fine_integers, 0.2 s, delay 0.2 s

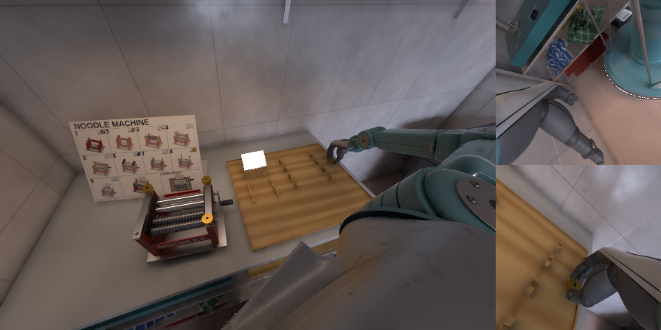R 299 -725 833, 0 0 -100, 82 -57 1, 20, tips 15 29 124, 24 63 126, 6 64 125. L 25 336 610, -38 27 -89, -88 21 43, 96, tips 15 12 123, 21 -106 124, 4 -106 125. Base. Head -41 45. Camera 134 -54 1356, 54 -47 -70, -66 -75 0
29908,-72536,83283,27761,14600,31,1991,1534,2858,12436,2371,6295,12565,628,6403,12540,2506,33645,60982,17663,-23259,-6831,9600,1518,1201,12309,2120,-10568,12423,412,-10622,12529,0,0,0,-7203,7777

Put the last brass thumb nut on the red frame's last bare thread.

31724,-68916,87522,27077,15982,-6,504,1633,3956,12142,2276,5750,12446,614,5952,12415,2519,33635,60986,17663,-23259,-6828,9600,1514,1195,12310,2120,-10564,12425,412,-10618,12530,-9,-5,-1,-7179,7775
